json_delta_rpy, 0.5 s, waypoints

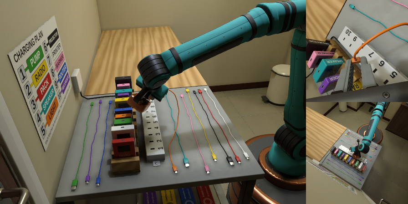R 722 -34 926, 2 -65 -76, -74 51 -45, 15. Base. Camera 774 774 1399, -6 -85 -53, -99 10 -4

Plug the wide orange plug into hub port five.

{"arm": {"position": {"x": 15.5, "y": 57.1, "z": -15.2}, "rotation": {"roll": 10.2, "pitch": 22.8, "yaw": 32.5}, "grip": 0.00}, "base": {"forward": 0.1, "left": 0.1, "turn_left": 0.0}}
